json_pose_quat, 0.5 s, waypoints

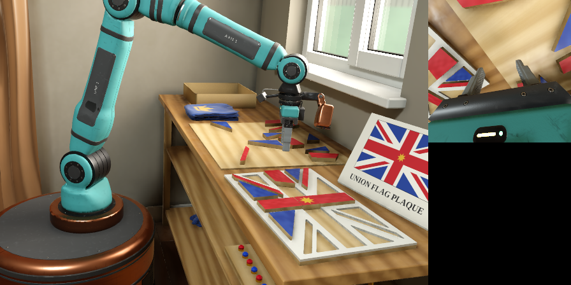R 466 -562 819, -1 0 -100, 68 74 0, 69. Camera -480 -1409 1202, 59 75 -30, 79 -61 5
{"arm": {"position": [0.466, -0.562, 0.819], "rotation": [0.003, -0.363, -0.932, 0.002], "gripper": 0.069}}

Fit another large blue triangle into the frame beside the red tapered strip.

{"arm": {"position": [0.559, -0.433, 0.805], "rotation": [0.001, -0.465, -0.885, 0.000]}}
